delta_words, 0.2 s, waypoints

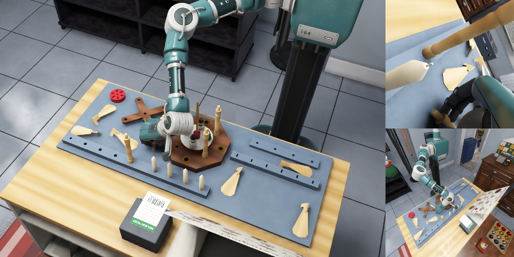R -120 1116 845, 9 94 32, -98 2 22, 11, tips 15 34 124, 24 61 126, 6 59 125, -10 40 63, -21 40 56. Base. Camera 1948, 1 78 63, 100 -1 0

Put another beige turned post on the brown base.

R left 1 up 18 away 1 close 11t503521492i498489496m500492496r500500497l500500498 B500500500
